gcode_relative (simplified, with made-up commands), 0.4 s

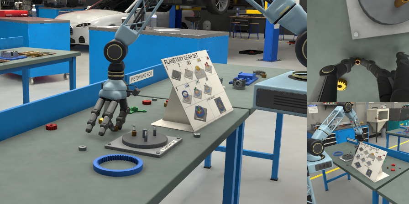R 687 269 885, 0 0 -100, 1 100 0, 10, tips 0 -18 175, 30 112 167, 0 15 178, -30 112 167. Camera -345 1546 1351, 55 -81 -22, -82 -57 3

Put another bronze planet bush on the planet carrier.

G91 G1 X-14.6 Y6.3 Z55.7 A0.0 B0.0 C0.0 S0.0
M100 (index) 0.0 -5.9 3.6
M100 (ring) 0.0 -5.9 3.6
